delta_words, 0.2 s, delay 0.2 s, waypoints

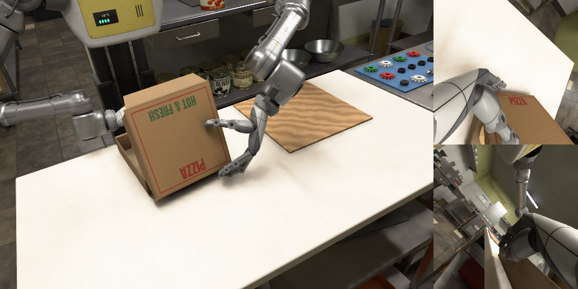R -216 546 887, 77 62 15, 51 -75 42, 0, tips 18 47 133, 25 58 135, 6 54 134, -11 55 131. L -39 484 629, -97 21 -9, -23 -90 37, 104, tips 8 15 131, 24 -111 135, 7 -115 134, -12 -117 129. Base. Camera 579, -5 60 80, 100 8 0

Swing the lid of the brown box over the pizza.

R right 0 cw 1t501501500i500499500m500500500r500501501 L left 7 up 5 away 10 tipaway 2 tipleft 1 close 1t500499500i501495498m500501500r500500500 B500500500
